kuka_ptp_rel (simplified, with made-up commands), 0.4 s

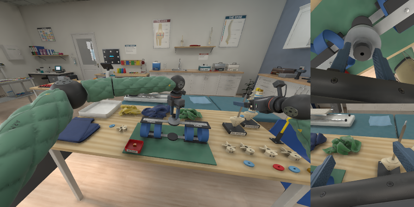R joints -11 52 55 138 -127 76 11, 523 -647 315, 93 -20 -29, -16 -97 17, 110. L joints 102 -1 -92 85 -78 89 12, 680 -302 193, 0 0 -100, -96 -27 0, 42. Torso joints 522. Base. Camera 149 -31 536, 88 -24 -41, -26 -97 0

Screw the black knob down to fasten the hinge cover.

L: PTP_REL {A1 2.38, A2 -0.32, A3 -2.75, A4 -0.23, A5 2.63, A6 -2.05, A7 45.50}
